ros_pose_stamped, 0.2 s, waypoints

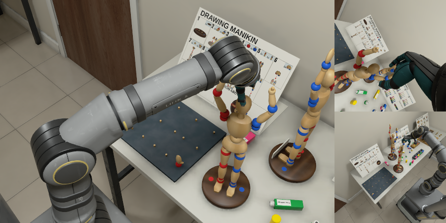R 472 -80 1275, 12 -13 -98, 95 30 7, 32, tips 13 10 104, 12 71 105, 5 37 62. Base. Camera -60 -376 1885, 45 47 -76, 71 -70 -1
pose: {position: {x: 0.4719, y: -0.0795, z: 1.2752}, orientation: {x: 0.590, y: 0.803, z: -0.018, w: 0.085}}
gripper: {position: 0.0315}
thumb: {thumb_x: 0.0126, thumb_y: 0.0098, thumb_z: 0.1045}
index: {index_x: 0.0125, index_y: 0.0713, index_z: 0.1052}
middle: {middle_x: 0.0049, middle_y: 0.0365, middle_z: 0.0624}
base: {forward: 0.0000, left: 0.0000, turn_left: 0.000}

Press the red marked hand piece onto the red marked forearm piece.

pose: {position: {x: 0.4522, y: -0.0212, z: 1.1313}, orientation: {x: 0.632, y: 0.774, z: 0.039, w: -0.001}}
gripper: {position: 0.0151}
thumb: {thumb_x: 0.0126, thumb_y: 0.0199, thumb_z: 0.1046}
index: {index_x: 0.0125, index_y: 0.0593, index_z: 0.1051}
middle: {middle_x: 0.0052, middle_y: 0.0372, middle_z: 0.0631}
base: {forward: 0.0000, left: -0.0002, turn_left: 0.000}
